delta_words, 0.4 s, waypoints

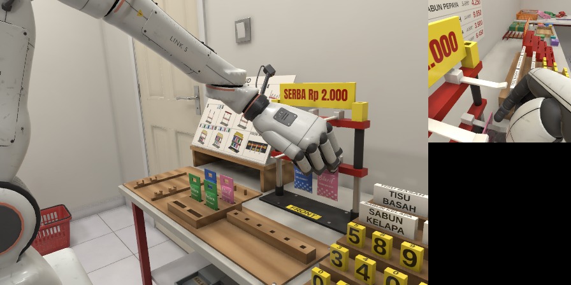R 235 224 678, 46 82 34, 60 -1 -80, 8, tips 21 45 176, 22 87 178, 9 62 106, -14 57 93, -31 55 85. Base. Camera 376, -1 22 97, 100 7 0

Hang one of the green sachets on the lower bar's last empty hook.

R left 65 up 12 near 8 tipleft 1 open 29t500480500i499520500m500500500r500500500l500500500 B500500500
